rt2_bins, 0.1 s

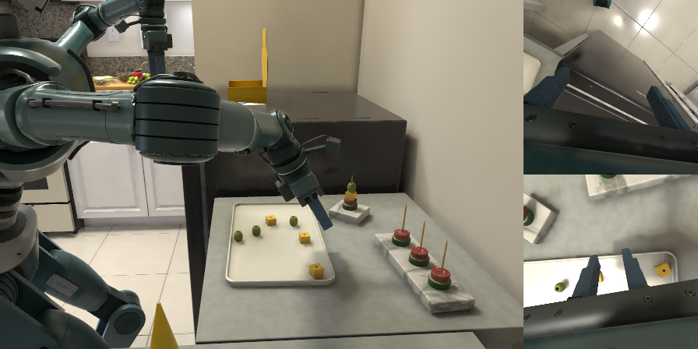R 540 -300 80, 48 -13 -87, -26 -97 0, 32. L 329 229 308, 0 0 -100, 0 100 0, 110. Base. Camera 151 -891 430, 38 86 -35, 92 -40 0

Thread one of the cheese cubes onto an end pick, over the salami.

0 127 136 126 128 128 128 180 128 128 128 128 128 128 0 128 128 128
